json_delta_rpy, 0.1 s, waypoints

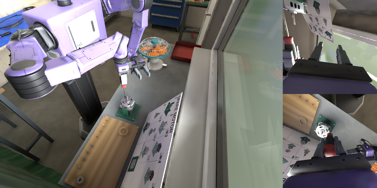R 386 -67 227, 0 0 -100, -73 69 0, 30. L 444 68 174, 80 -60 -6, 60 80 -1, 46. Base. Camera 721 -513 755, -29 58 -76, 89 46 1

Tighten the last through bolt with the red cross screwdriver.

{"right": {"position": {"x": 0.8, "y": -2.0, "z": -0.6}, "rotation": {"roll": 0.0, "pitch": 0.0, "yaw": -36.9}, "grip": 0.00}, "left": {"position": {"x": 0.4, "y": -0.3, "z": 0.3}, "rotation": {"roll": 0.3, "pitch": 0.0, "yaw": -0.1}}, "base": {"forward": 0.1, "left": 0.0, "turn_left": 0.0}}
